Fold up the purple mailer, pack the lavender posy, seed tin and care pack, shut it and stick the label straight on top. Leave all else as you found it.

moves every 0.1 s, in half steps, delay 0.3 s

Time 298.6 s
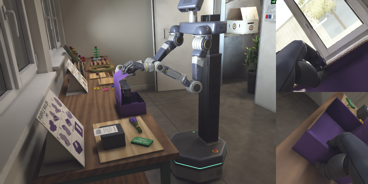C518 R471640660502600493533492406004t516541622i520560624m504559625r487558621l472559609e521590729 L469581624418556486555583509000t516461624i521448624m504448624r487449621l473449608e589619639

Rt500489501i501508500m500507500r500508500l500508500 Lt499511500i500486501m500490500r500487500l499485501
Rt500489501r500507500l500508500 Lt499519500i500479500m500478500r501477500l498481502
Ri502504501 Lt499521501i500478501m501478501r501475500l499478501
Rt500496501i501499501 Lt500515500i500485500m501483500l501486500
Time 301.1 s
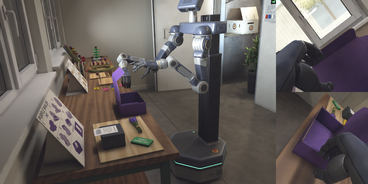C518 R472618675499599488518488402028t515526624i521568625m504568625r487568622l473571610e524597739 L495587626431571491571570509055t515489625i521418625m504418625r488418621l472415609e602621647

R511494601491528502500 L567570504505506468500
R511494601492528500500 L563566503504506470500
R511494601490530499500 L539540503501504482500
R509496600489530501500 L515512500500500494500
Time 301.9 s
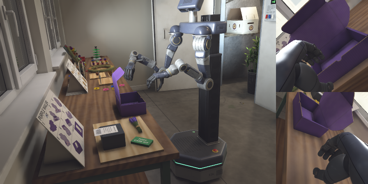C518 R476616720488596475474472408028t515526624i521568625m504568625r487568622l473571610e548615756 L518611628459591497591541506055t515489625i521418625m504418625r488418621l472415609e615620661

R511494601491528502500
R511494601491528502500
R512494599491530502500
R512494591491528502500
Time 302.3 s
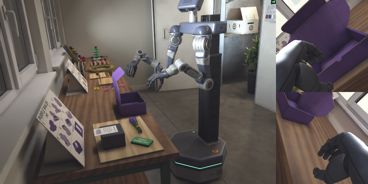C518 R478615742480594471454465418028t515526624i521568625m504568625r487568622l473571610e555618758 L517611628459591497591541506055t515489625i521418625m504418625r488418621l472415609e615620661

R507496556496516501500
R503498518
hold
R501500498500500500500
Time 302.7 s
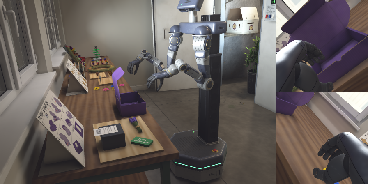C518 R480614762473591470439459432028t515526624i521568625m504568625r487568622l473571610e558619760 L517611628459591497591541506055t515489625i521418625m504418625r488418621l472415609e615620661

hold
B502505501
B505513502
B509523503
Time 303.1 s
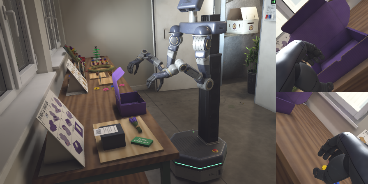C518 R480614763473591470439459432028t515526624i521568625m504568625r487568622l473571610e558619760 L517611628459591497591541506055t515489625i521418625m504418625r488418621l472415609e615620661

B513532504
R502496492 B517541506
B519548507
B521553508
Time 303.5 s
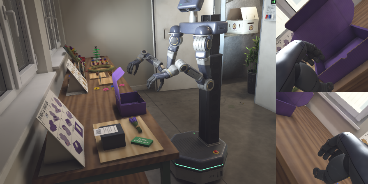C518 R478614752473591469439459432028t515526624i521568625m504568625r487568622l473571610e557619750 L517611618459591497591541507055t515489625i521418625m504418625r488418621l472415609e614620651

B523556508
B524559508
B524561509
B524562509
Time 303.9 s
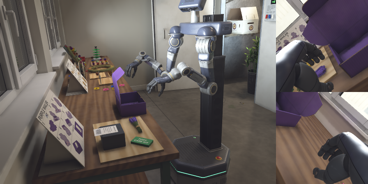C518 R475614728474591469441459431028t515526624i521568625m504568625r487568622l473571610e554619731 L517611594459591496591541509055t515489625i521418625m504418625r488418621l472415609e613620633

B524560509
B523557508
B521552507
B518546506
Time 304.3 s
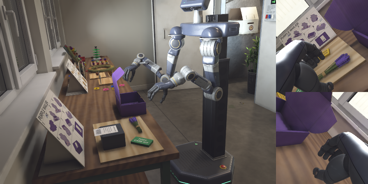C518 R472614691475591468443459429028t515526624i521568625m504568625r487568622l473571610e550619693 L517611559460591495591541512055t515489625i521418625m504418625r488418621l472415609e613620597

B515539506
B512531505
B509522503
B506513502
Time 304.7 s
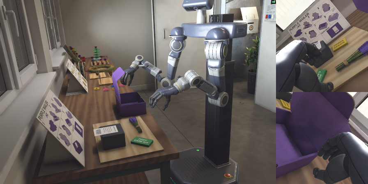C518 R470614668475591468444459428028t515526624i521568625m504568625r487568622l473571610e548619674 L518611536460591494590541513055t515489625i521418625m504418625r488418621l472415609e613620580

hold
hold
hold
hold
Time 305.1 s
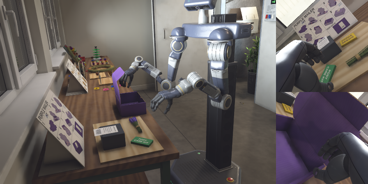C518 R469614657475591468445459427028t515526624i521568625m504568625r487568622l473571610e547619662 L518611526460591494590541514055t515489625i521418625m504418625r488418621l472415609e613620568

hold
hold
hold
hold
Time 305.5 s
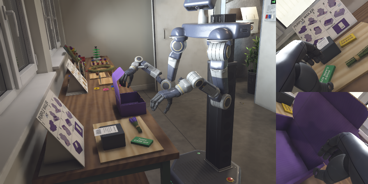C518 R469614658475591467445459427028t515526624i521568625m504568625r487568622l473571610e547619662 L518611527460591494590541514055t515489625i521418625m504418625r488418621l472415609e613620568

L464506519503496488500t500497499i500502500m500501500r500501500l500503500
L423512537505492476500t500496499r500504500l500504500
L409514543505490474500t501488499i499506500m500503500
L411514544505490474500t500498500i500501500m500501500
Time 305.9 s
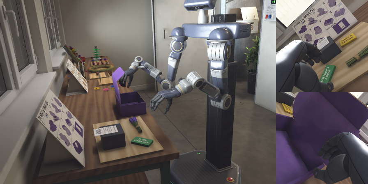C518 R469614658475591467445459427028t515526624i521568625m504568625r487568622l473571610e547619662 L517612527461592494591539515055t515489625i521418625m504418625r488418621l472416609e613620568

L413514544505490474500t500490500i500506500m500503500
L418514540506490477500t499504500i500499500m500501500
L452508524504494487500t499504500m500501500
L487500509
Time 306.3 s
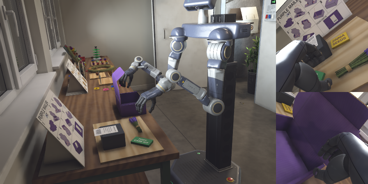C518 R469614658475591468445459427028t515526624i521568625m504568625r487568622l473571610e547619662 L498615537481598495595520522045t516481624i521422625m504420625r488421621l472419609e596620549

hold
hold
L502500499
hold
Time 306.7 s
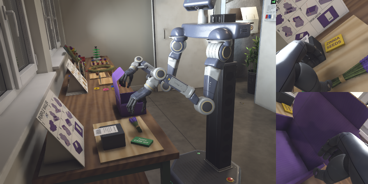C518 R469614658476591467445459427028t515526624i521568625m504568625r487568622l473571610e547619662 L489617541490599497596511526047t515484624i521422625m504421625r488421621l472419609e581616542

L501502498
hold
hold
hold
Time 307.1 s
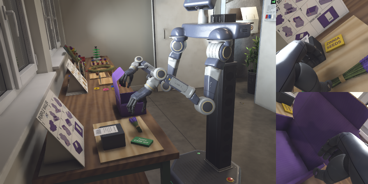C518 R469614658475591467445459427028t515526624i521568625m504568625r487568622l473571610e547619662 L489617541489599497596511526048t514484624i521422625m504421625r488421621l472419609e581616542

L502528501
L499558502500502500500
L500568500500504500500
L500564500
L502554501
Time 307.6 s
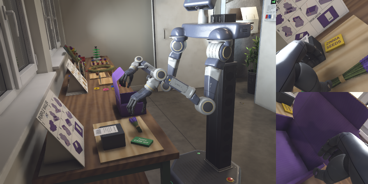C518 R469614658475591467445459427028t515526624i521568625m504568625r487568622l473571610e547619662 L489620541490599497596511526048t514484624i521422625m504421625r488421621l472419609e583617543

L502544501
L502540499
L502534499
L502520499
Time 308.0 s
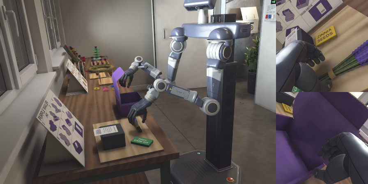C518 R469614658475591467445459427028t515526624i521568625m504568625r487568622l473571610e547619662 L489635542490599497596510524048t514484624i521422625m504421625r488421621l472419609e591619547

hold
hold
hold
Lt501501501
